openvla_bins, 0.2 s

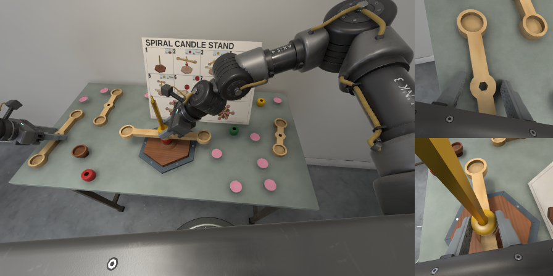R -145 -28 540, -71 35 61, 8 -82 57, 38. L -587 -17 632, 29 6 95, 86 42 -29, 58. Base. Head -4 55. Camera 1270, 0 -57 -82

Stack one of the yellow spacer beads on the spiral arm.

128 128 128 128 129 127 136 128 128 128 128 128 128 41 128 128 128 128 128
